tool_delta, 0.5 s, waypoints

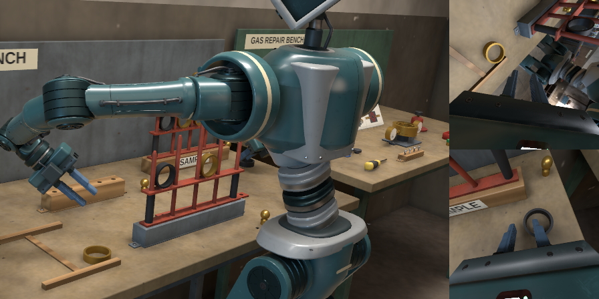R 151 661 2126, -52 71 47, 67 1 74, 34. L -254 543 1313, 78 63 7, 62 -78 10, 26. Base. Camera 700, 3 29 96, 99 -12 0

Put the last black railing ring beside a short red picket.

R495500525499500500500 L500500500500500500500 B500500500
